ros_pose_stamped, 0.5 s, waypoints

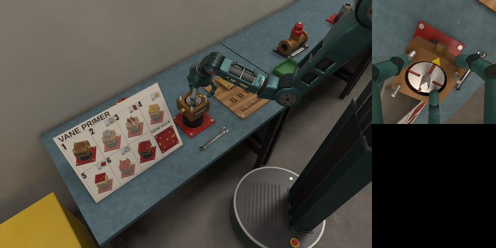R 511 -123 149, 5 -5 -100, -73 68 -7, 76, tips 0 -48 152, 39 22 153, -40 23 153. Base. Camera 395 659 950, 14 -60 -78, -98 -19 -2
pose: {position: {x: 0.5113, y: -0.1225, z: 0.1485}, orientation: {x: -0.400, y: 0.916, z: -0.034, w: 0.013}}
gripper: {position: 0.0757}
thumb: {thumb_x: 0.0000, thumb_y: -0.0476, thumb_z: 0.1523}
index: {index_x: 0.0389, index_y: 0.0224, index_z: 0.1529}
middle: {middle_x: -0.0398, middle_y: 0.0230, middle_z: 0.1525}
base: {forward: 0.0000, left: 0.0000, turn_left: 0.000}

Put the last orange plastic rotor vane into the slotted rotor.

pose: {position: {x: 0.5103, y: -0.1246, z: 0.1600}, orientation: {x: -0.394, y: 0.918, z: -0.035, w: 0.017}}
gripper: {position: 0.0726}
thumb: {thumb_x: 0.0000, thumb_y: -0.0446, thumb_z: 0.1524}
index: {index_x: 0.0392, index_y: 0.0222, index_z: 0.1531}
middle: {middle_x: -0.0383, middle_y: 0.0214, middle_z: 0.1525}
base: {forward: -0.0002, left: 0.0000, turn_left: -0.001}
